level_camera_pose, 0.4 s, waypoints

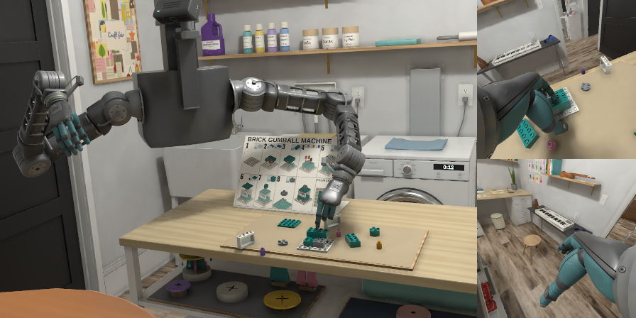R -457 251 1486, 42 91 3, 6 0 -100, 96, tips 15 -12 123, 21 106 124, 4 106 125, -13 107 122. L 225 571 1625, -26 96 11, 44 2 90, 36, tips 15 -11 124, 15 -82 125, 7 -43 74, -10 -40 66. Base. Camera 645, -1 21 98, 100 7 0
R386563622542591503506500400096t500500500i500500500m500500500r500500500 L556643656474596511544502590036t500500500i500500500m500500500r500500500 B500500500

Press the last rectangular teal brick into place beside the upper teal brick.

L575642647475597502510500599051t500510500i500489500
